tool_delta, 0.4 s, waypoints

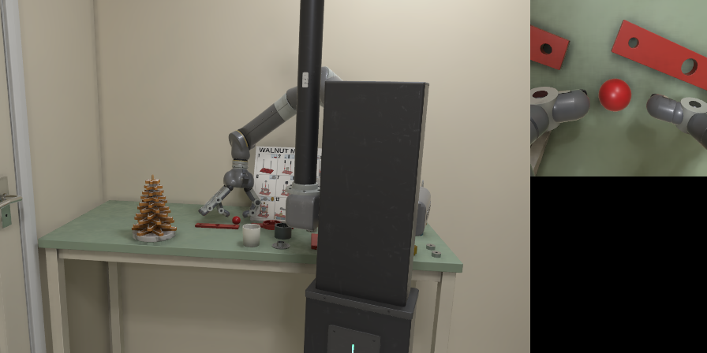R -96 462 1577, -6 98 -19, -96 -10 -24, 47, tips 0 -36 158, 30 123 159, 0 34 160, -30 123 158. Base. Camera 491, 0 19 98, 100 -2 0

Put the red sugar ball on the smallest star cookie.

R496498519500500500501t500500500i500503497m500500500r500502498 B500500500
